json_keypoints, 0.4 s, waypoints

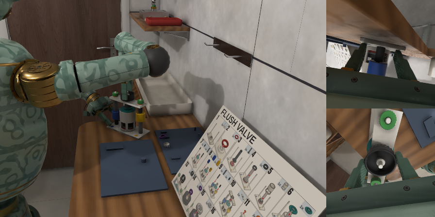R 485 -216 168, 0 0 -100, -96 -28 0, 57. L 494 -135 22, -9 -86 -51, 99 -10 0, 55. Base. Camera -426 -845 594, 82 41 -40, 46 -89 3
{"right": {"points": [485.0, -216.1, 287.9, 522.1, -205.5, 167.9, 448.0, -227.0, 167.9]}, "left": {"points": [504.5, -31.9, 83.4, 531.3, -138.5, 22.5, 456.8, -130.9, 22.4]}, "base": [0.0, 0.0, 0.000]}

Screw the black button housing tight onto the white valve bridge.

{"right": {"points": [486.5, -216.5, 285.6, 515.5, -234.7, 165.6, 457.4, -198.5, 165.6]}, "left": {"points": [504.8, -32.4, 74.7, 531.7, -137.5, 11.2, 457.2, -129.9, 11.3]}, "base": [0.0, -0.1, 0.000]}
